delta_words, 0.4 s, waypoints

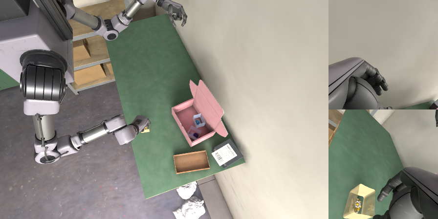R -151 953 365, 22 97 4, 24 -9 97, 13, tips 15 27 125, 22 67 126, 5 44 74, -11 40 66, -27 38 59. L 57 666 848, 20 59 -78, -97 0 -25, 31, tips 15 -24 124, 23 -70 125, 5 -70 125, -11 -40 66, -27 -37 59. Base. Camera 1057, -3 90 44, 100 3 0

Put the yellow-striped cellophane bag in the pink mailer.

R down 6 close 1t500499500i500500499m500500500r500500500l500500500 L right 0 open 1t500500500i500499501m500500500r500500499l500500499 B500500500
